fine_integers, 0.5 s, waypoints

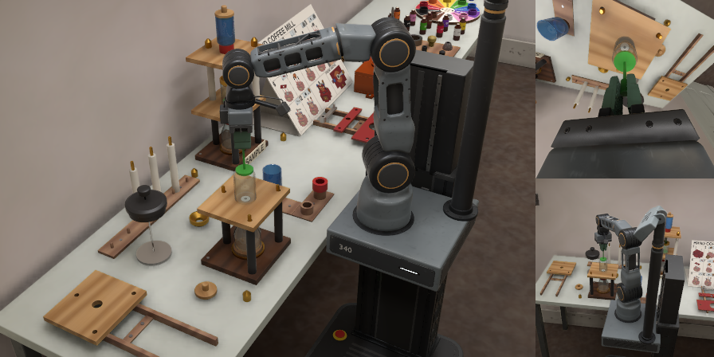R 263 -291 1175, 0 1 -100, 85 52 0, 11. Base. Camera 1388 480 2006, -70 -44 -57, -51 86 -3
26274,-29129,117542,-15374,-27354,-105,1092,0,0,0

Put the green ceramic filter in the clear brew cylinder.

26274,-29129,114042,-15266,-27421,-113,11,28,0,-1
